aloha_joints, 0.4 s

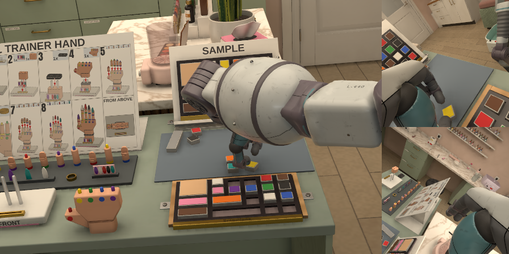R joints 119 54 -54 113 -103 106 -129, 647 -250 466, 0 0 -100, 100 0 0, 119, tips 21 -14 152, 30 130 154, 6 130 155. L joints 100 43 -91 97 115 -68 -74, 624 78 -9, -1 0 -100, 50 87 0, 14, tips 24 -34 133, 26 -82 135, 9 -54 93. Torso joints 471. Camera 718 1156 628, 2 -89 -45, -100 2 -10
[1.753, 0.743, -1.587, 1.701, 2.005, -1.186, -1.293, 0.12, 0.024, -0.034, 0.133, 0.026, -0.082, 0.135, 0.009, -0.054, 0.093, 2.079, 0.947, -0.935, 1.977, -1.800, 1.842, -2.245, 1.00, 0.021, -0.014, 0.152, 0.030, 0.130, 0.154, 0.006, 0.130, 0.155, 0.471]

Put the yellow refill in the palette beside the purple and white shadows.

[1.740, 0.734, -1.592, 1.705, 1.984, -1.172, -1.292, 0.12, 0.024, -0.034, 0.133, 0.025, -0.082, 0.136, 0.009, -0.054, 0.093, 2.078, 0.948, -0.935, 1.977, -1.800, 1.842, -2.245, 1.00, 0.021, -0.014, 0.152, 0.030, 0.130, 0.154, 0.006, 0.130, 0.155, 0.471]
